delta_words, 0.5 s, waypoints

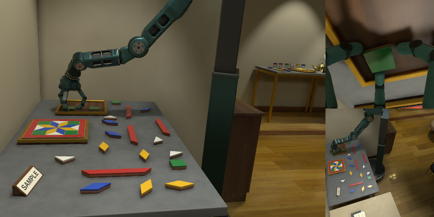R -412 401 1340, 0 100 0, 82 0 -57, 62, tips 0 -40 146, 34 20 145, -33 19 146. Base. Camera 419, 2 27 96, 100 -7 0

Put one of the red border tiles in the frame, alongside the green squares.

R up 13 close 9t500505493i495497493m503498493 B500500500
